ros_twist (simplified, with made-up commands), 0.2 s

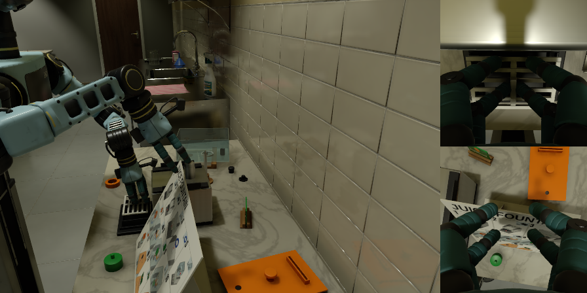R 472 -271 1089, 46 8 -88, 18 -98 0, 34, tips 19 -25 131, 19 25 131, -19 25 131, -19 -25 131. L 355 -2 840, 19 0 -98, -1 -100 0, 26, tips 19 21 131, 19 -21 131, -19 -9 131, -19 9 131. Base. Camera 430 -1022 1423, 18 91 -38, 98 -20 -1

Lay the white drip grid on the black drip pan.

right_twist: {linear: {x: 0.000, y: 0.000, z: 0.000}, angular: {x: 0.00, y: 0.00, z: 0.00}}
right_gripper: {position: 0.034}
right_thumb: {thumb_x: 0.000, thumb_y: 0.000, thumb_z: 0.000}
right_index: {index_x: 0.000, index_y: 0.000, index_z: 0.000}
right_middle: {middle_x: 0.000, middle_y: 0.000, middle_z: 0.000}
right_ring: {ring_x: 0.000, ring_y: 0.000, ring_z: 0.000}
left_twist: {linear: {x: -0.003, y: 0.013, z: -0.008}, angular: {x: 0.17, y: 0.28, z: 0.04}}
left_gripper: {position: 0.026}
left_thumb: {thumb_x: 0.000, thumb_y: 0.000, thumb_z: 0.000}
left_index: {index_x: 0.000, index_y: 0.000, index_z: 0.000}
left_middle: {middle_x: 0.000, middle_y: 0.000, middle_z: 0.000}
left_ring: {ring_x: 0.000, ring_y: 0.000, ring_z: 0.000}
cmd_vel: {linear: {x: 0.000, y: 0.000}, angular: {z: 0.00}}
